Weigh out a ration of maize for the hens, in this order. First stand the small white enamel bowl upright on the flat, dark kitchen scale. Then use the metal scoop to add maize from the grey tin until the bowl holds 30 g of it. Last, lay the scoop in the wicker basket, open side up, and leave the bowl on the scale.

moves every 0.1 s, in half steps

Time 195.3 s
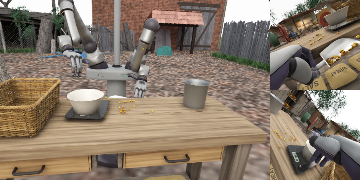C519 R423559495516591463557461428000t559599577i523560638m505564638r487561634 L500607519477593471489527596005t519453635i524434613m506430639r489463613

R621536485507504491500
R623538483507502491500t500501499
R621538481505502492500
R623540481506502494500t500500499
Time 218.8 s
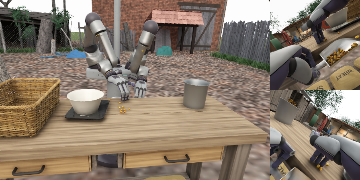C519 R488591498532591473549460423000t560600575i523560638m506560636r487561634 L502606518482591463491536593004t519454635i524435613m506431639r489465613

R488504533502502500500m500501503r500499500
R488506533m500502503
R488506533m500502502
R488506533m500498498r500501500
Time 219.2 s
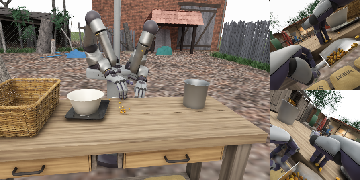C519 R485591505532591473548460422000t560600575i523560638m506568641r487560634 L502606518482591463491536593004t519454635i524435613m506431639r489465613

R490506533m500494496
R492504529502502500500
R492500525
R495494516502500500500m500497498
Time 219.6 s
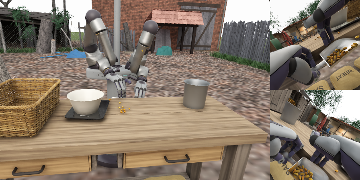C519 R482591511532591473547460421000t560600575i523560638m506562638r487561634 L502606518482591463491536593004t519454635i524435613m506431639r489465613

R500484504
R505476488
R510470467500504500500
R513478439498510498500
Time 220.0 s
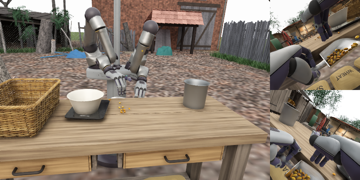C519 R483586508531591473547460421000t560600575i523560638m505562637r487561634 L502606518482591463491536593004t519454635i524435613m506431639r489465613

R520488414496514498500
R523496402496518498500
R524496398496520498500
R524496396496520498500
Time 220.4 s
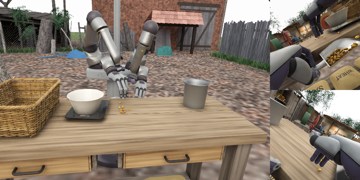C519 R488585488529590467536458417000t560600575i523560638m506562637r487561634 L502606518482591463491536593004t519454635i524435613m505431639r489465613

R522498398496520498500
R517502402496518498500
R511504407496518498500
R507504413496516500500
